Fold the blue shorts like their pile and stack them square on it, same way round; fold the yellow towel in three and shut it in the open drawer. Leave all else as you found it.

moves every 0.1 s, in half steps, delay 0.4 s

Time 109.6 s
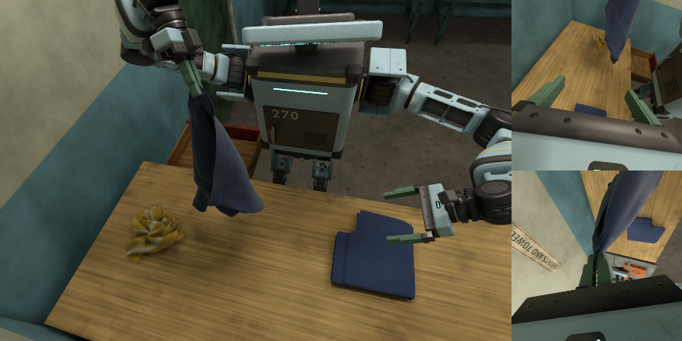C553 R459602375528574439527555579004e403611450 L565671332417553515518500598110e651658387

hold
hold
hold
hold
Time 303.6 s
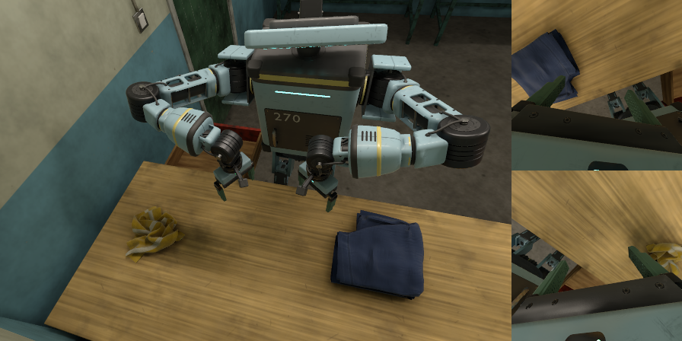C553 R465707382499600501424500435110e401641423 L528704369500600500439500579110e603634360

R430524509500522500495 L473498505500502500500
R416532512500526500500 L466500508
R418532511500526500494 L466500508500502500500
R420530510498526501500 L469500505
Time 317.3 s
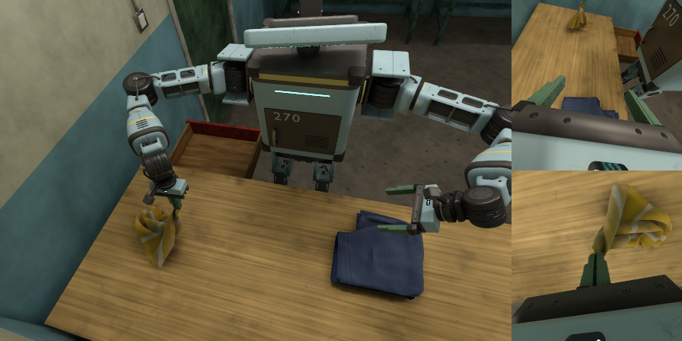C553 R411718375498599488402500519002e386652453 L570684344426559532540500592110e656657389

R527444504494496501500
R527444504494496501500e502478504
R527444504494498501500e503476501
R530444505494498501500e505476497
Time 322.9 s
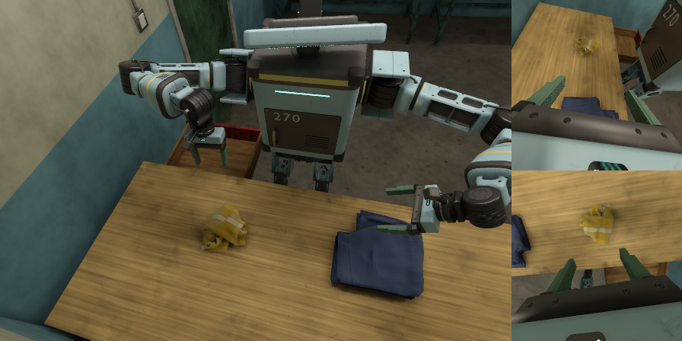C553 R447685392498599485401500516080e390637450 L570684344426559532540500592110e656657389

hold
R500500500
hold
R499502498
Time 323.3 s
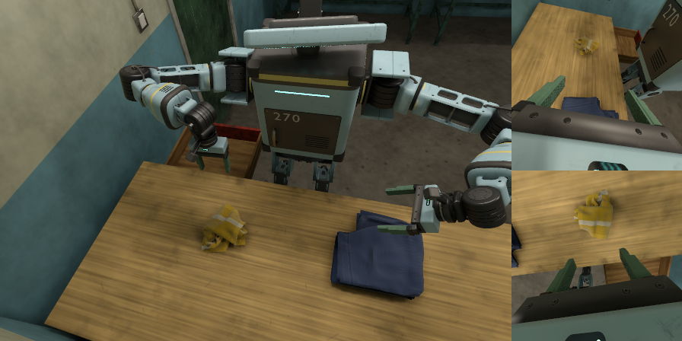C553 R447694394498600491402500518080e389641448 L570684344426559532540500592110e656657389

R499504498
hold
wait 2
R485514506497492499500e492506524 L469512514497502495496
R471530513496486500500 L439526525494502488492
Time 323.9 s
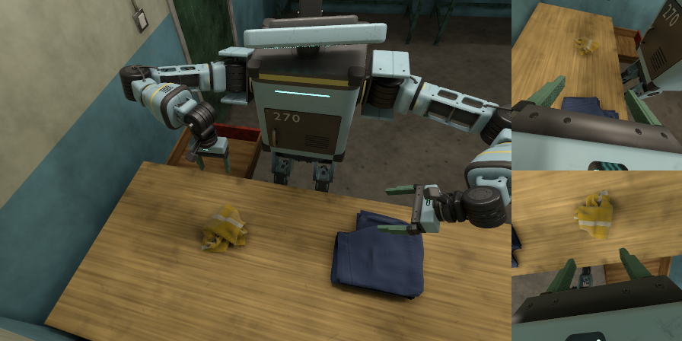C553 R447694394498600491402500518080e389641448 L570684344426559532540500592110e656657389

R463536516496484500500 L426534531493502486500
R463538515496484500500 L426538531493504486496
R464536514496484500500 L429536528493504486500
R467534515496484500500 L429536528493502486495
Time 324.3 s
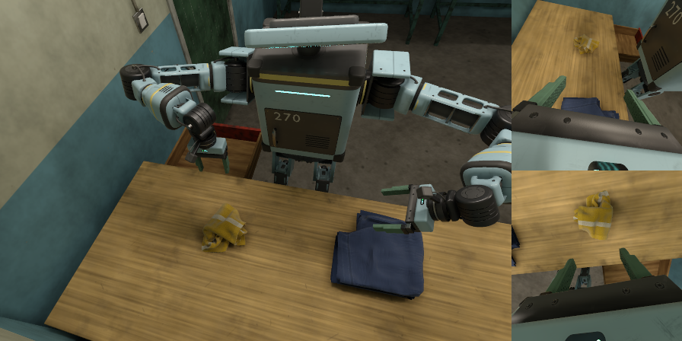C553 R445696394499599490401500514080e388642450 L565686346428561532541500591102e655657388

R467534515496484500500 L428534530494502488500e457490459
R467536515495484498500 L430534529494502488496
R464536514495484498500 L429534528493502486500
R466534513496484500500 L429534528493504486496
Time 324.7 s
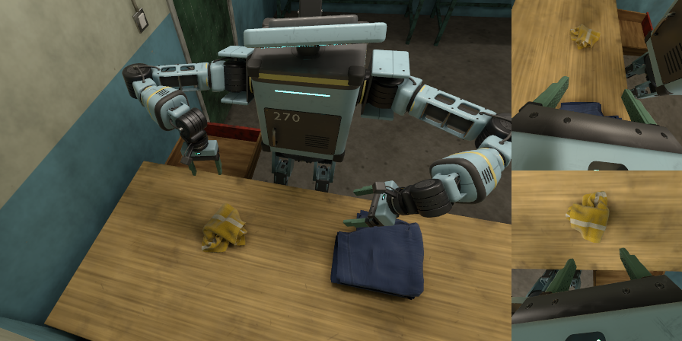C553 R437704398500599487400500502080e385648461 L549694352436571530543501590093e649657381

R466534513496484500500 L430536529493504486500e430488455
R467536515496484500500 L430536529493502486495e424486458
R465536516494484501500 L429534528494502488500e417488461
R467534515494484501500 L429534528494502488500
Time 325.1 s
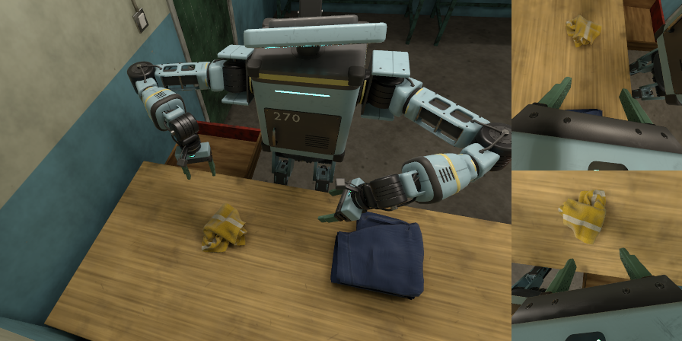C553 R430712401503599483401501489080e384655472 L533702359445579527545501589085e638656371

R475534513492484497500 L430542529494504488500
R482532514488484495500 L430546529492506488495
R485532514488484495500 L430548529492506488500
R487530514488484495500 L430548529492504488497e398502489
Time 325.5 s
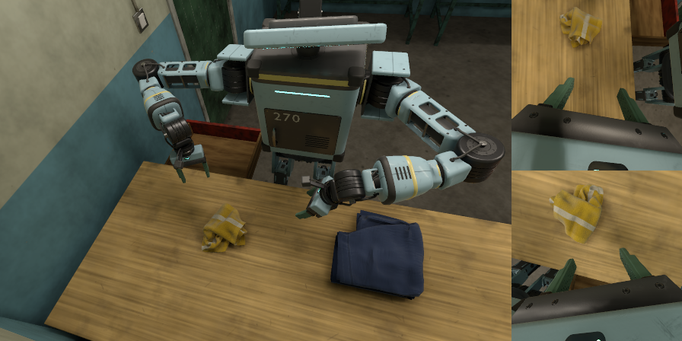C553 R422720404505598480403500477080e384659482 L517710365454585524547500588080e621653362

R488532515487484493500 L428550530492504488500e394502496
R486532516486484494500 L427548528492504488500e395508502
R486532516486484494500 L430550529493506490500e396516508
R487530514487484493500e514514531 L430548529493506490495
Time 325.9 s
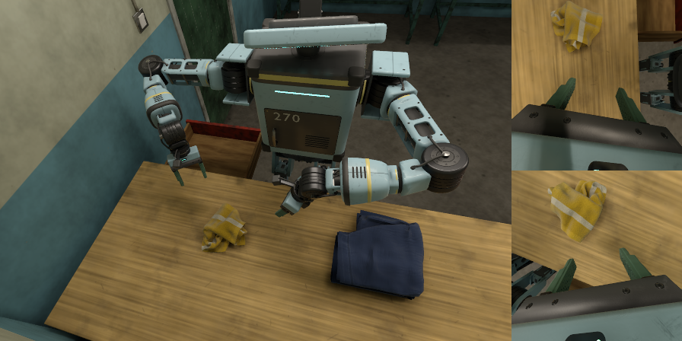C553 R418727407511596473407501464080e386662493 L501720372463591521551500586072e600654356

R487532514488484495500e512510528 L429548528492504488500
R487532514488484495500 L427548528492504488497
R488532515488484495500 L430548529492504488500
R487526514487486496500 L435542527493504490500
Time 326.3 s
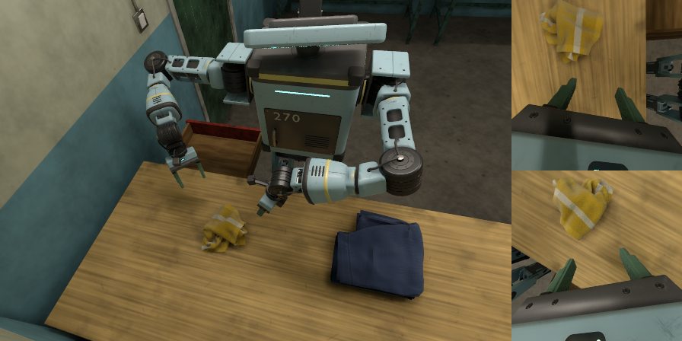C553 R415735411520592466412501453080e389663502 L485731378472594517554501584067e576656356

R492516511492492497500 L460526518495504496500
R497506504 L488508506
R502500499 L501500497
hold
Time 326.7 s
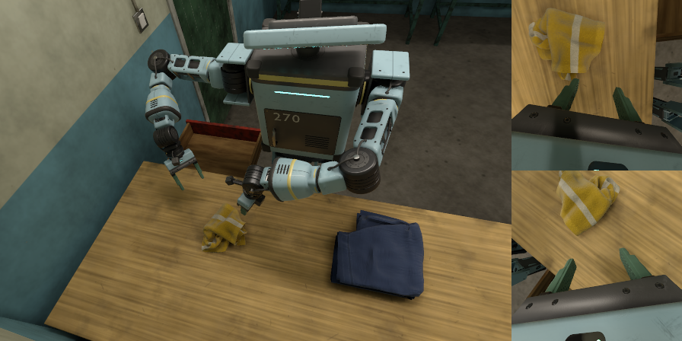C553 R412742414529587460419500441080e392665508 L468743385482598512557500582064e549664365

hold
hold
R501500502
L501502502
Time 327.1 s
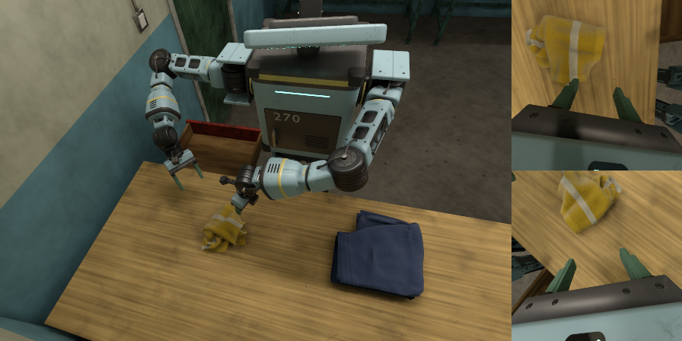C553 R412743415529586459420499440080e392665508 L466744386483598512558501581064e547665366

R501500502
hold
hold
hold
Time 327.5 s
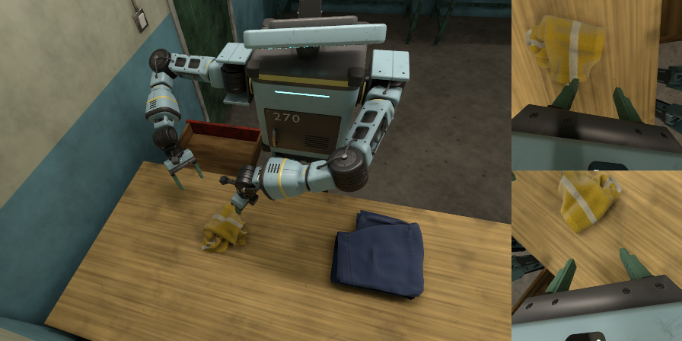C553 R412743415529587459420499441080e392665508 L466744386482598511558501581064e547665366

L494522496495500496497
L487546493489500492500e465514525
L484554495486498491500
L486548494487498493500e469534527
R500500500 L492530497e494550514
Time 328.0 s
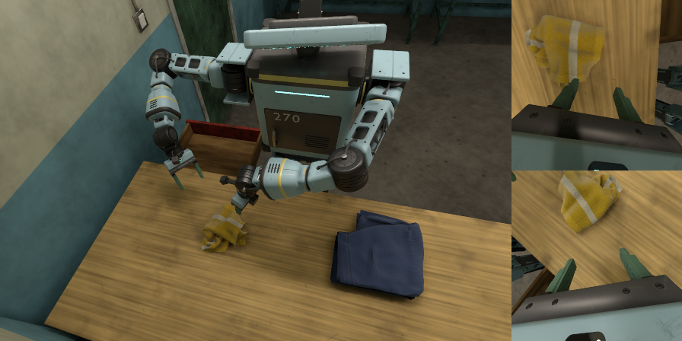C553 R412743415529587459420499441080e393665509 L466744386482598511558501581064e547665366

Le511554503
L501500497500500500497e519556502
Le516560505
L499500498498500501500e514558511
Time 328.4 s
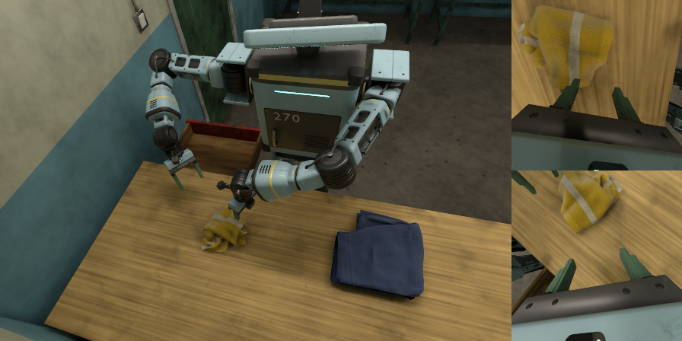C553 R412743415529586459420499441080e392665508 L463755385489599503558504582061e540670372

Le512556514
Le510556520
L500502500e507556523
L494516496496500497500e495540525
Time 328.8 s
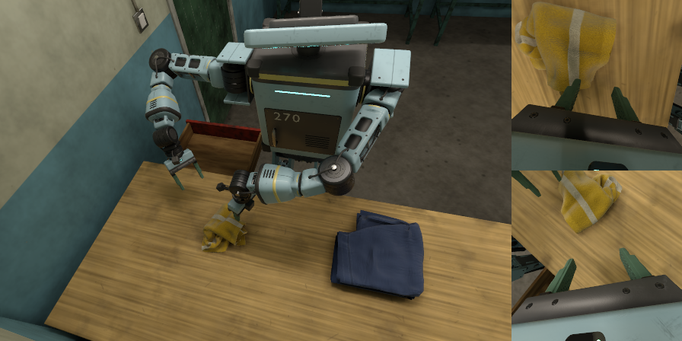C553 R412743415529587460420500441080e392665508 L463756385489599503558504582058e543683373

L489538497490500494500e478520527
L492538497491500496500
L496524500
L501518502
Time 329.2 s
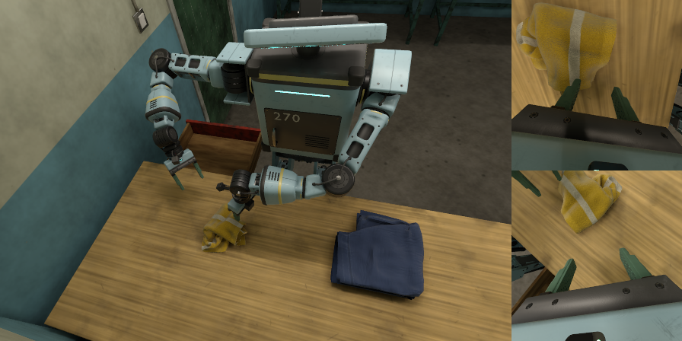C553 R412743415529587459420499441080e392665508 L463756385489599502558505582058e545695377

L502516504
L502516504
L503516505
L505516504
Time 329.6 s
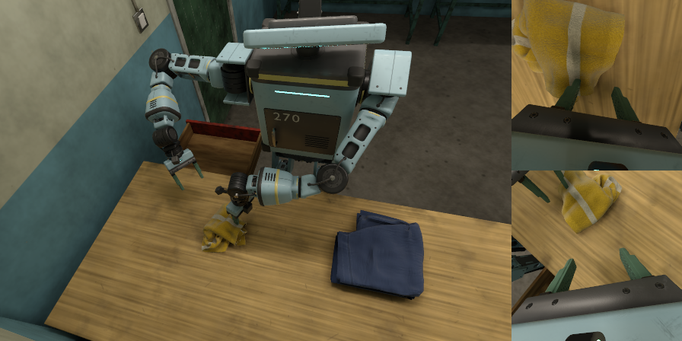C553 R412743415529586459420499441080e393665508 L462763384492600498558507581058e542699381

L505516506
L504516507499500498497
L504516507
L504516507
